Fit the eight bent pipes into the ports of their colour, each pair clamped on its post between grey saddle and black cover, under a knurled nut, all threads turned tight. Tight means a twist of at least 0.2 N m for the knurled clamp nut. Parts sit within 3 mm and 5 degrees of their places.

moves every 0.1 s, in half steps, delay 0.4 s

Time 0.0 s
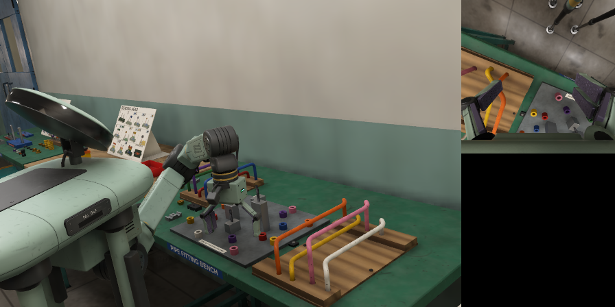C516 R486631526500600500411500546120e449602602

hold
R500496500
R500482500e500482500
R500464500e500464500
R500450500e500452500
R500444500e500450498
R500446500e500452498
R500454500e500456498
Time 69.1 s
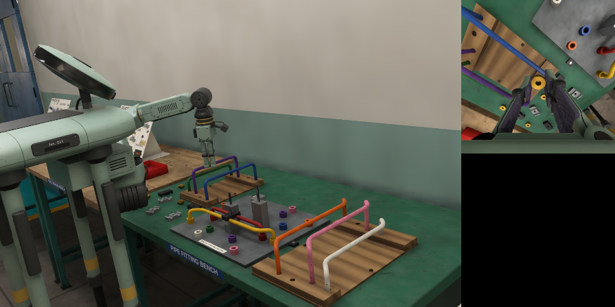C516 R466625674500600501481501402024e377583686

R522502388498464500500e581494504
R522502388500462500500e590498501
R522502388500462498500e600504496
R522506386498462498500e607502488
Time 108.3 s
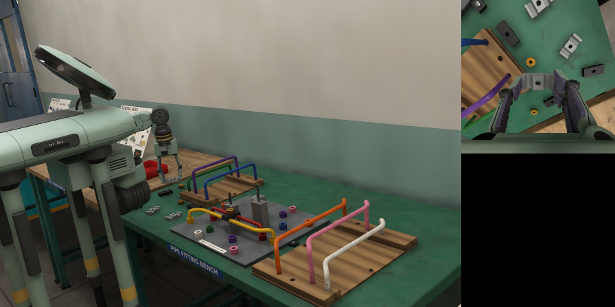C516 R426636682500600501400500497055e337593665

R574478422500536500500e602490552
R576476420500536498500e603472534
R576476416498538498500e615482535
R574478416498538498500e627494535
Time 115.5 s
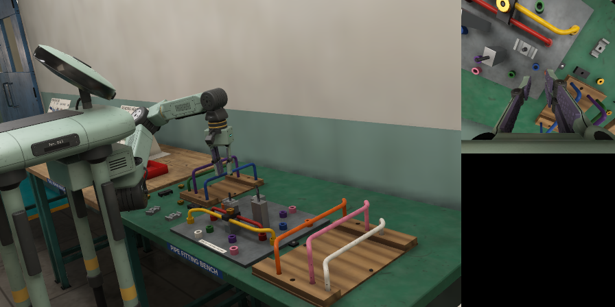C516 R479622639500600499407500537026e405582688

R495496546500460500500
R493496545500460500500
R493496543502460500500
R495496544502460500500
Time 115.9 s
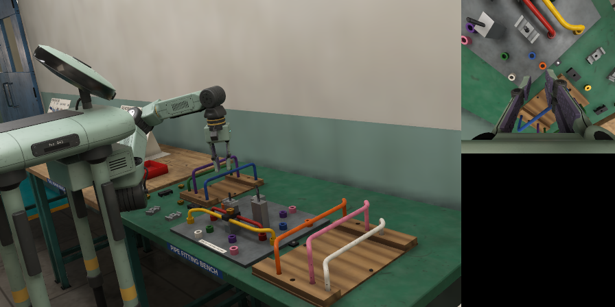C516 R477621648500600500400500509026e399582689

R495496544500460500500
R495496544500460500500
R493496545500460500500
R495496544500460500500e490512505
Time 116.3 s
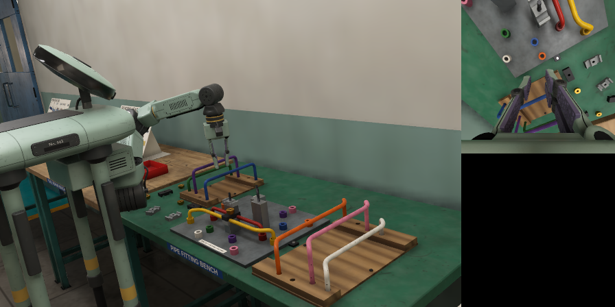C516 R476621658500600500402500481026e394582689

R495496544500460500500e495518508
R495498544502460500500e490508503
R493498543502460500500e485492493
R493496543500460500500
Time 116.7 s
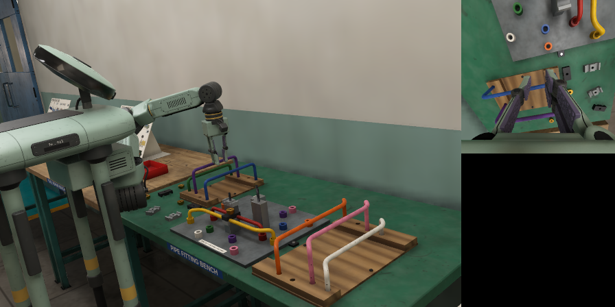C516 R475620667500600500412500453026e389580687

R493496547500460500500
R495496546500460500500
R495496544502460500500
R495496544502460500500e498510506
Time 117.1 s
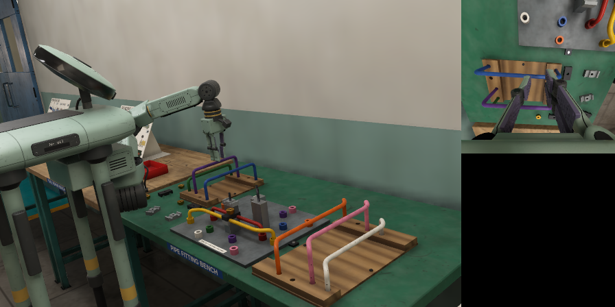C516 R473619676500600500429500430026e387582687

R493496545500460500500e501518510
R495498544500460500500e502510506
R493496545500460500500e498494496
R493496543500460500500
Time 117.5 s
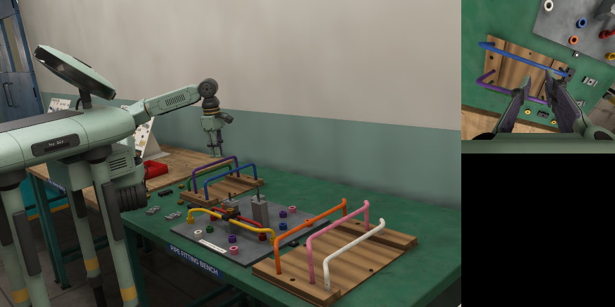C516 R472618685500600500452500413026e384580686

R493498545500460500500
R495500544502460500500
R495500544502460500500
R495500544500460500500
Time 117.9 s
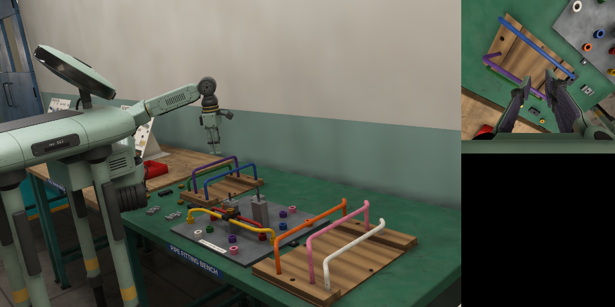C516 R471618695500600500478500402026e384582687

R495502544500460500500e506508506
R495504544500460500500e507522514
R495508544502462500500e507518512
R493510545502460500500
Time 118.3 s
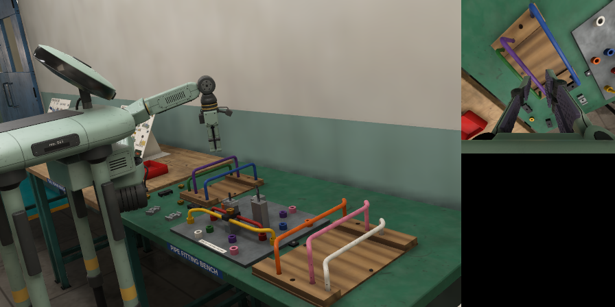C516 R469617704500600500507500400026e384580686

R493514543502462500500
R495520538500464500500
R497528534500470500500
R498542524500478500500
